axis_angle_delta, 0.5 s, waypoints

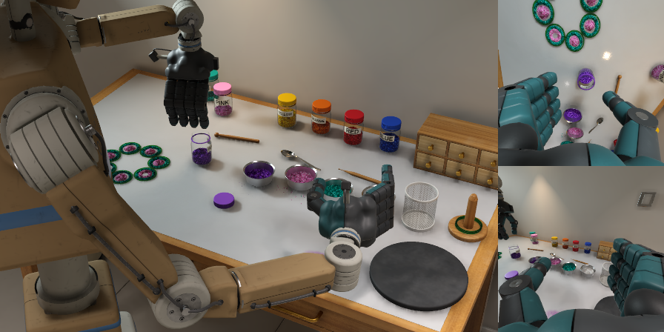R 634 26 239, 46 89 -3, 89 -46 7, 119, tips 0 -74 180, 43 71 183, 14 71 183, -14 71 183, -43 71 183. L 405 570 181, 1 -3 -100, 50 86 -2, 87, tips 0 57 181, 43 -55 184, 14 -55 184, -14 -55 184, -43 -55 184. Camera 55 -1201 1228, 22 79 -57, 96 -28 -2

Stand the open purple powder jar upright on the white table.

right position: 0.0 0.0 0.0; rotation: -0.93 -0.34 -0.11 0.2; gripper: 12.1; thumb: 0.0 -0.1 0.0; index: 0.0 0.0 0.0; middle: 0.0 0.0 0.0; ring: 0.0 0.1 0.0; little: 0.0 0.0 0.0
left position: -1.1 -0.9 2.0; rotation: -0.59 0.80 -0.10 1.1; gripper: 9.1; thumb: 0.0 0.2 0.0; index: 0.0 -0.1 0.0; middle: 0.0 -0.1 0.0; ring: 0.0 -0.1 0.0; little: 0.0 -0.1 0.0
